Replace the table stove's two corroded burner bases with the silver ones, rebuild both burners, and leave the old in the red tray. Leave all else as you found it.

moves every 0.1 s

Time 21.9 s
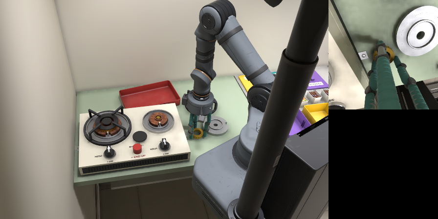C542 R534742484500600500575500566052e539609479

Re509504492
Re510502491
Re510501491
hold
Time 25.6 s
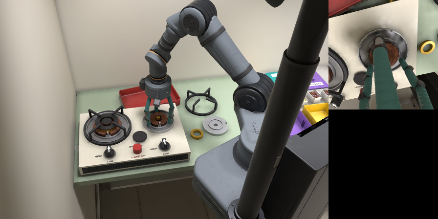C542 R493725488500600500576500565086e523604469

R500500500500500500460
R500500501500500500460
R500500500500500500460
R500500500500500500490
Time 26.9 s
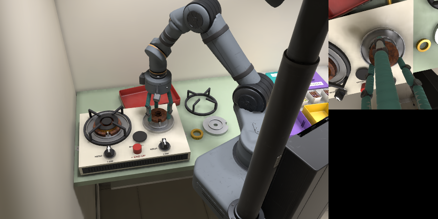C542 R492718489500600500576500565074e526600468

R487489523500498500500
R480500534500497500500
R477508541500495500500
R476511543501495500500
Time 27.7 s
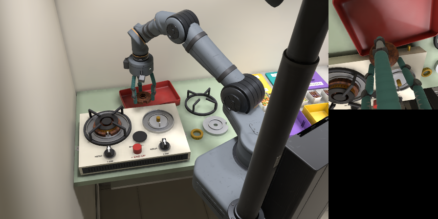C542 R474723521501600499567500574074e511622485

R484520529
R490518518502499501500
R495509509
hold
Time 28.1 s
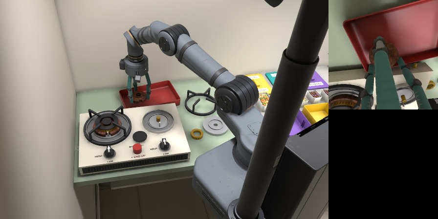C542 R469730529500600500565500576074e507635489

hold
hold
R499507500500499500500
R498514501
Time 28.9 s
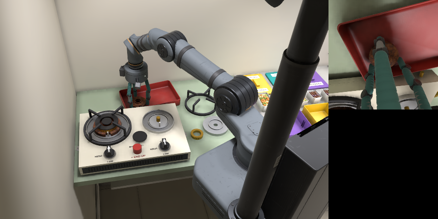C542 R468740530500600500564500577074e505642490

R500506500
hold
hold
R500500500500499500511
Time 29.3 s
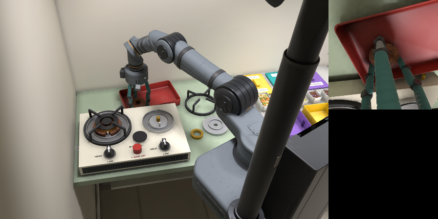C542 R468741530500600500564500577074e505643490

hold
hold
hold
hold
hold
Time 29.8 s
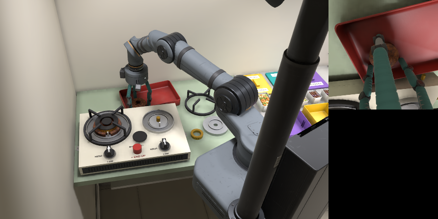C542 R468741530500600500563500577085e505643490

R500489500
R501477500
R505468498
R511464494500499499500
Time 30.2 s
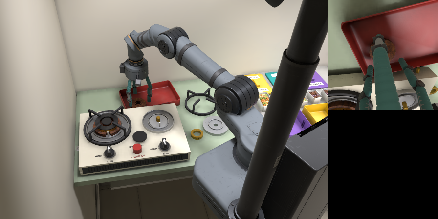C542 R469733530499600500563500577085e507636490

R523469488500496499500e522463493
R535479482499492500500e531461493
R543487479499489500500e534462491
R545492477499487499500
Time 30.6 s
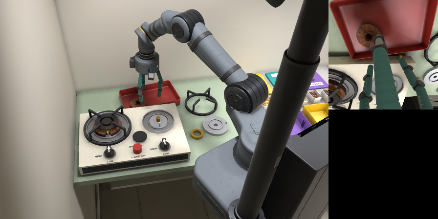C542 R480723524499600501556500583085e519618486

R547496475499485499500
R547499476499484499500
R547500476499484499500
R547501476499485499500
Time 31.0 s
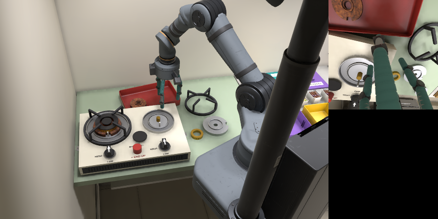C542 R504721513500600502533499594085e534606481

R547501476498485500500
R548501476498485499500
R547503476499485499500
R546506476499485499500
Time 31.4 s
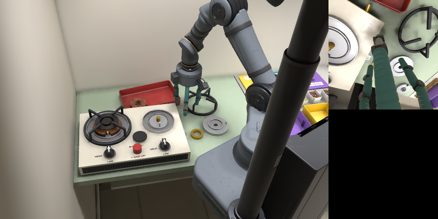C542 R525722502500600501510499600085e547599476

R546508477499485499500
R546509478499485500500
R546509477499485500500
R546509477499485499500e527500495
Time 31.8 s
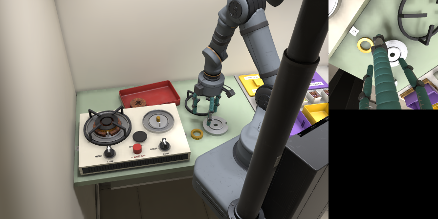C542 R546726493499600501486499599085e559597474

R546509477500485499500e531502490
R546509477500485500500e534504489
R547509476499485500500e536506488
R546509476499486499500
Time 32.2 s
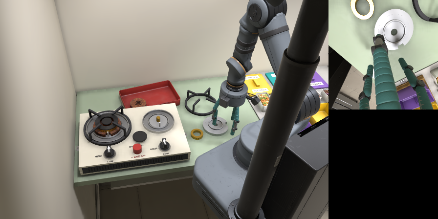C542 R566730483499600501463499593085e574598469

R545509477499489499500
R543509478499492499500e535507487
R535507483500495500500
R525504487
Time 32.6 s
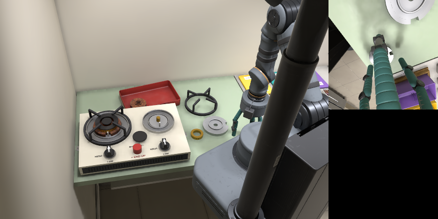C542 R585734474500600501451499587085e588601465

R512502494
hold
hold
hold
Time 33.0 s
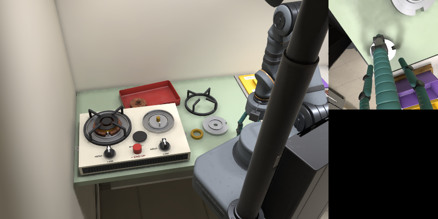C542 R588734472500600500450499587085e591602463

hold
hold
hold
hold
R501500500
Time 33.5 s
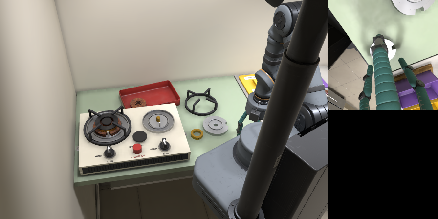C542 R588734472500600500451500587085e591602463

R500505500500498500500
R500513500500496500500e498512508
R500518500500496500500e495516516
R501518501
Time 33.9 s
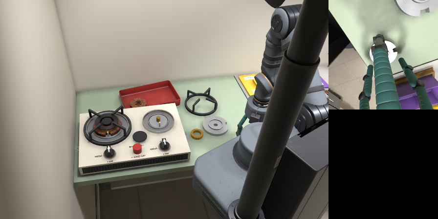C542 R588739472500600500447500585085e590606467

R500512500
R500505499
hold
hold
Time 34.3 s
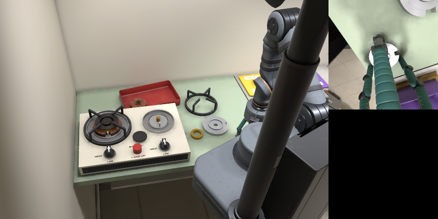C542 R588742472500600500447500585085e589609469

R500500500500500500460
R500500500500500500460
R500499500500500500460
R500500500500500500460
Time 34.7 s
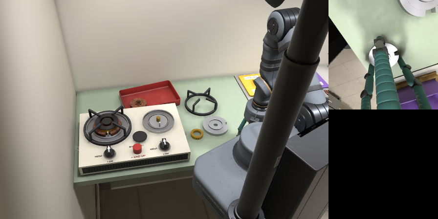C542 R588742472500600500447500585075e589609469

R500500500500500500460
R500500500500500500490
R500500500500500500490
R500500500500500500490
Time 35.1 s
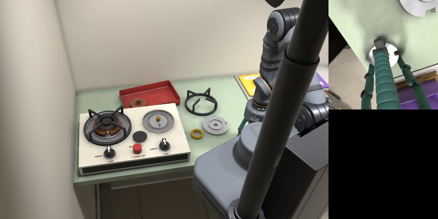C542 R588742472500600500447500585074e589609469

hold
hold
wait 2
R497491501500501500500
R491482502500504500500
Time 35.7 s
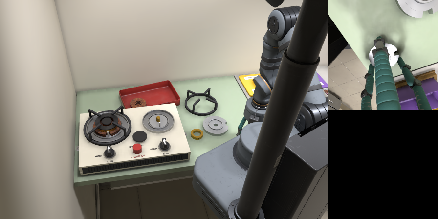C542 R587739473500600500448500585074e589608468

R478480503500512500500
R467483505500521500500
R464487507499528500500
R466490508499532500500
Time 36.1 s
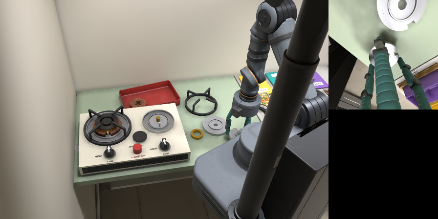C542 R573733475500600500481500598074e579601467

R468491507500534500500
R468491505501534500500
R468491505500534500500
R468491506500534500500
